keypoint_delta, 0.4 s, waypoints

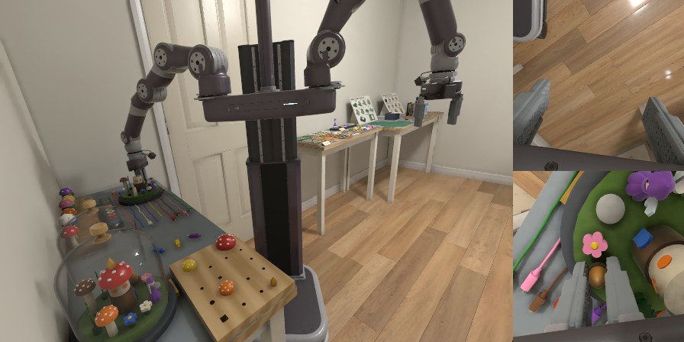R -587 368 1045, 1 100 0, -2 0 -100, 19. L 581 141 772, 0 100 0, 100 0 -8, 94. Base. Camera 1199, -3 32 95, 100 8 0

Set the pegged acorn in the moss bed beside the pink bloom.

R501505499498500516497500486 L501500499499501501499501501 B500500501
